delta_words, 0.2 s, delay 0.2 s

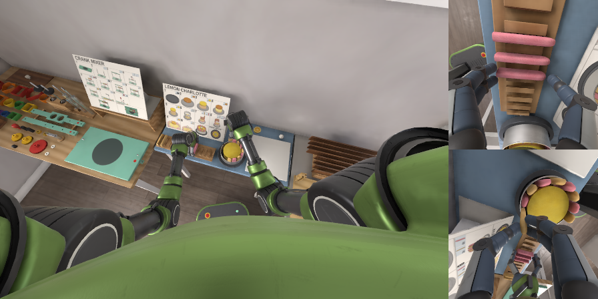R 41 767 453, -2 100 -1, 18 0 -98, 6, tips 0 -12 145, 12 11 147, -12 11 146. L -188 895 426, 0 100 0, 28 0 96, 83, tips 0 50 145, 12 -50 147, -12 -50 147. Base. Camera 933, 0 91 42, 100 0 0

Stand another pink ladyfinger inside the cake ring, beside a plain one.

R down 43 near 2 tipaway 0 close 6t500511496i500489496m500491496 L right 1 down 9 tipaway 0 close 19t500494500i500502500m500504500 B500500500
